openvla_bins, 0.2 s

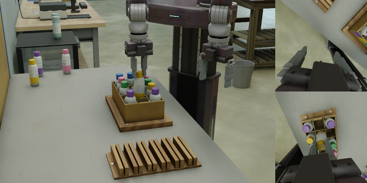R 5 -69 1364, 1 93 37, -97 10 -23, 27. L 266 -40 1254, 0 93 37, -68 -27 68, 94. Base. Camera 625, 0 -93 -37

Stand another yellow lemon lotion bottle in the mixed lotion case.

128 151 137 128 128 128 0 128 128 128 128 128 128 254 128 128 128
